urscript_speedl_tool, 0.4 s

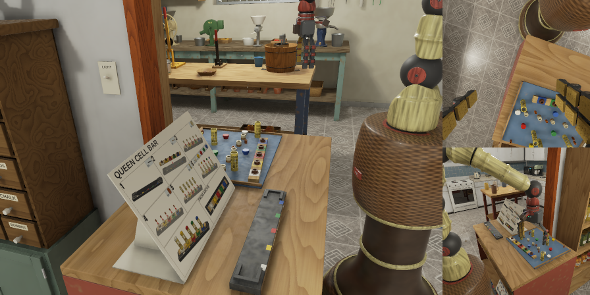R 331 284 1422, 0 100 0, 5 0 -100, 132. Base. Camera 595, -2 42 91, 100 4 0

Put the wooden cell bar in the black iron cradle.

speedl(in_tool([-0.006, -0.013, 0.005, -0.01, 0.00, 0.00]), a=5)
rq_move(0)
set_base([-0.001, 0.001, 0.000])
